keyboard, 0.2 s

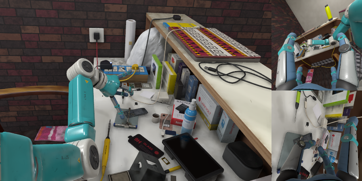R 0 436 712, 73 57 38, 68 -53 -51, 12, tips 0 -13 123, 92 0 112, 0 12 123, -95 0 110. L -565 201 393, 97 7 22, 23 -31 -92, 126, tips 0 73 123, 73 0 123, 0 -73 123, -73 0 123. Camera 528, 3 51 86, 100 -7 0

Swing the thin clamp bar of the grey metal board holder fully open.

R> d2 f6 w2 k6 q3 j4 index 2 0 -2 ring 0 0 -1
